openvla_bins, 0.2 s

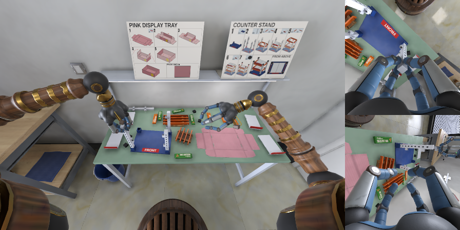R 197 42 694, -78 43 45, -44 -89 10, 46, tips 0 -33 179, 33 0 179, 0 33 179, -33 0 179. L -276 69 644, 4 68 73, -8 73 -68, 13, tips 0 17 179, 17 0 179, 0 -16 179, -16 0 178. Base. Head 0 46. Camera 766, 0 -69 -72

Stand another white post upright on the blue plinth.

128 128 128 128 128 128 61 128 128 128 128 128 128 128 128 128 128 128 128 128 133 133 128 128 128 0 128 128 128 128 128 128 128 128 128 128 128 128 128 128 128 128 128
